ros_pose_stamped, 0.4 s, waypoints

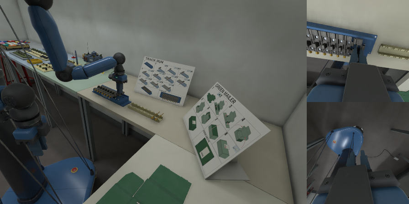R 183 -219 88, 0 0 -100, 0 -100 0, 18. L 422 305 83, 0 0 -100, 76 -65 0, 7. Base. Camera 515 -646 547, 14 86 -49, 99 -10 9
right_pose: {position: {x: 0.1834, y: -0.2190, z: 0.0882}, orientation: {x: 1.000, y: -0.001, z: 0.000, w: 0.001}}
right_gripper: {position: 0.0182}
left_pose: {position: {x: 0.4222, y: 0.3052, z: 0.0825}, orientation: {x: 0.907, y: 0.421, z: -0.002, w: 0.001}}
left_gripper: {position: 0.0072}
base: {forward: 0.0000, left: 0.0000, turn_left: 0.000}

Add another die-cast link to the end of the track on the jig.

right_pose: {position: {x: 0.1830, y: -0.2191, z: 0.0883}, orientation: {x: 1.000, y: -0.001, z: 0.000, w: 0.001}}
left_pose: {position: {x: 0.4223, y: 0.3052, z: 0.0763}, orientation: {x: 0.907, y: 0.422, z: -0.002, w: 0.001}}
left_gripper: {position: 0.0005}
base: {forward: -0.0001, left: 0.0000, turn_left: 0.000}
